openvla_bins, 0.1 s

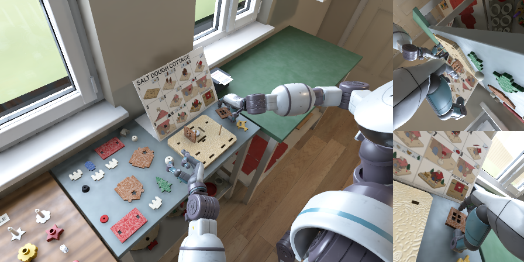R 156 -91 1314, -15 51 85, -43 -81 41, 42, tips 23 24 134, 28 117 154, 8 55 93. L -84 107 991, -76 -53 37, -60 36 -72, 41, tips 25 -27 136, 30 -122 155, 9 -55 79. Base. Camera 926, 6 -66 -75

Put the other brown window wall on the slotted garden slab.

128 127 129 128 128 128 67 128 131 128 128 125 128 128 128 128 128 128 128 128 128 128 88 128 128 128 128 128 128 128 128 128 128 128 128
